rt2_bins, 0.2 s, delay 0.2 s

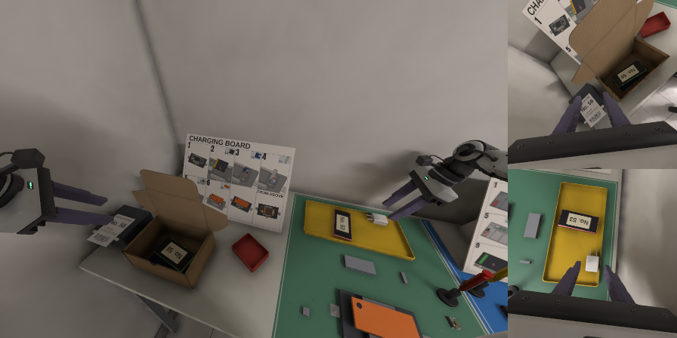R 392 -609 922, 21 28 -93, 80 -60 0, 56. L 551 249 1048, 43 -32 -85, -88 -36 -31, 52. Base. Head -18 35. Camera 154 -27 1381, 78 -25 -57, -31 -95 0

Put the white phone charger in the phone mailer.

0 130 131 118 128 128 131 143 128 128 128 128 128 128 152 128 128 128 128 128
